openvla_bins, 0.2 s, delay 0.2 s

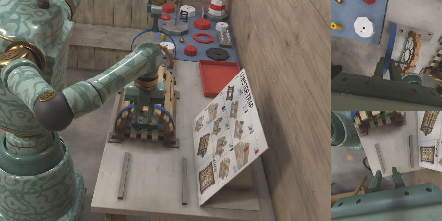R -69 22 1165, -10 80 60, 99 9 4, 29. L -48 -379 1794, -10 79 60, -3 60 -80, 15. Base. Camera 956, 9 -79 -60

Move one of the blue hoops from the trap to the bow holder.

128 128 128 128 128 128 70 127 131 130 128 128 128 1 128 128 128
